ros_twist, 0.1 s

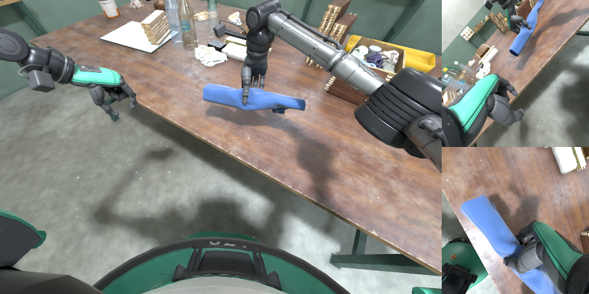R 552 -48 153, -57 1 -82, 82 -2 -57, 28, tips 20 18 125, 19 63 127, 4 58 127, -13 55 122, -28 52 109. L 444 303 193, -1 0 -100, -70 72 0, 20, tips 15 -22 124, 16 -72 125, 6 -43 74, -10 -41 66, -21 -39 60. Base. Head 4 52. Camera 111 4 526, 55 4 -83, 6 -100 -1

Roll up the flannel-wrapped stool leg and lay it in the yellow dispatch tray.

right_twist: {linear: {x: 0.000, y: 0.000, z: 0.000}, angular: {x: 0.00, y: 0.00, z: 0.00}}
right_gripper: {position: 0.013}
right_thumb: {thumb_x: 0.000, thumb_y: 0.000, thumb_z: 0.000}
right_index: {index_x: 0.000, index_y: 0.000, index_z: 0.000}
right_middle: {middle_x: 0.000, middle_y: 0.000, middle_z: 0.000}
right_ring: {ring_x: 0.000, ring_y: 0.000, ring_z: 0.000}
right_little: {little_x: 0.000, little_y: 0.000, little_z: 0.000}
left_twist: {linear: {x: 0.000, y: 0.000, z: 0.000}, angular: {x: 0.00, y: 0.00, z: 0.00}}
left_gripper: {position: 0.020}
left_thumb: {thumb_x: 0.000, thumb_y: 0.000, thumb_z: 0.000}
left_index: {index_x: 0.000, index_y: 0.000, index_z: 0.000}
left_middle: {middle_x: 0.000, middle_y: 0.000, middle_z: 0.000}
left_ring: {ring_x: 0.000, ring_y: 0.000, ring_z: 0.000}
left_little: {little_x: 0.000, little_y: 0.000, little_z: 0.000}
cmd_vel: {linear: {x: 0.006, y: 0.042}, angular: {z: 0.04}}
head: {pan: 0.00, tilt: 0.00}
